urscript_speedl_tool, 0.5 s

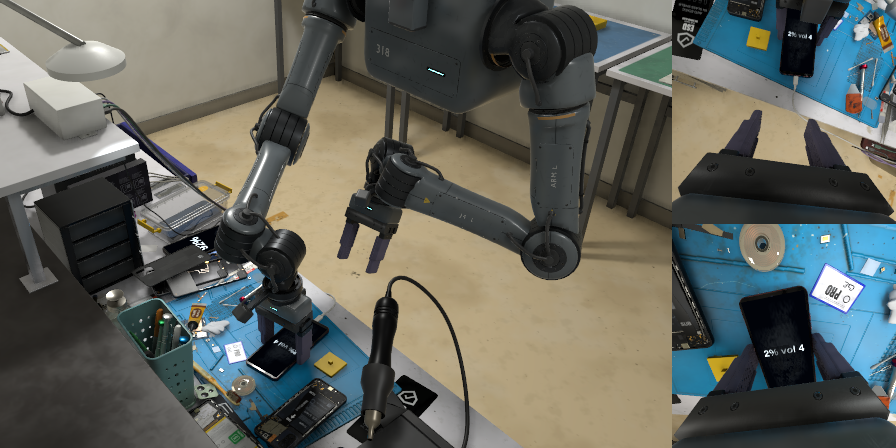R -87 894 899, 0 100 -1, -81 0 59, 76. L 50 806 1046, -30 88 -36, -77 0 64, 60. Base. Camera 910, 0 57 82, 100 -1 0

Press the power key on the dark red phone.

speedl(in_tool([-0.001, -0.002, 0.000, 0.00, 0.00, 0.00]), a=5) # right
rq_move(6) # right
speedl(in_tool([0.000, 0.000, 0.000, 0.00, 0.00, 0.00]), a=5) # left
rq_move(91) # left
set_base([0.000, 0.000, 0.000])
